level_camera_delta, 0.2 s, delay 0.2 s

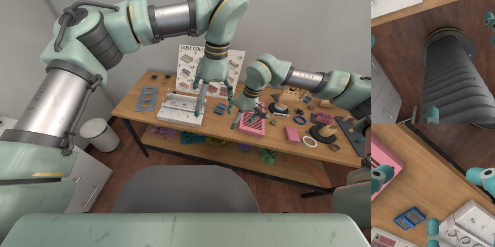R 239 442 367, 0 100 -1, -100 0 9, 94, tips 0 -60 147, 46 26 147, -46 26 147. L 78 296 344, 0 100 0, 100 0 0, 142, tips 0 82 147, 71 -41 147, -71 -41 147. Base. Head 0 52. Camera 591, 0 79 61, 100 0 0

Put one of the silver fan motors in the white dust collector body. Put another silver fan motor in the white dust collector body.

R498521513501501499469t500513500i484491500m516491500 L511512480500494500479t500486500i487508500m513508500
